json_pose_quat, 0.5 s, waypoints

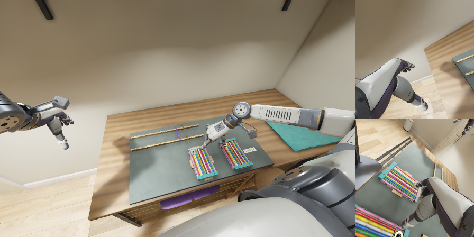R 371 -343 878, -1 -1 -100, 18 98 -1, 72, tips 15 -12 123, 16 106 124, 6 43 74, -10 40 66, -22 39 60. L 545 201 1069, 0 0 -100, -100 0 0, 96, tips 15 12 123, 21 -106 124, 4 -106 125, -13 -107 122, -28 -104 102. Base. Camera 123 -34 1430, 64 -30 -71, -42 -91 0
{"right": {"position": [0.371, -0.343, 0.878], "rotation": [0.003, -0.093, -0.996, 0.004], "gripper": 0.072, "thumb": [0.015, -0.012, 0.123], "index": [0.016, 0.106, 0.124], "middle": [0.006, 0.043, 0.074], "ring": [-0.010, 0.040, 0.066], "little": [-0.022, 0.039, 0.060]}, "left": {"position": [0.545, 0.201, 1.069], "rotation": [0.000, 0.707, -0.707, 0.000], "gripper": 0.096, "thumb": [0.015, 0.012, 0.123], "index": [0.021, -0.106, 0.124], "middle": [0.004, -0.106, 0.125], "ring": [-0.013, -0.107, 0.122], "little": [-0.028, -0.104, 0.102]}, "base": [0.000, 0.000, 0.000]}

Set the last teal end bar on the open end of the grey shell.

{"right": {"position": [0.510, -0.469, 0.865], "rotation": [0.001, -0.092, -0.996, 0.011], "thumb": [0.016, -0.012, 0.123], "index": [0.016, 0.106, 0.123], "middle": [0.006, 0.044, 0.074], "ring": [-0.011, 0.040, 0.066], "little": [-0.021, 0.038, 0.060]}, "left": {"position": [0.546, 0.201, 1.069]}}
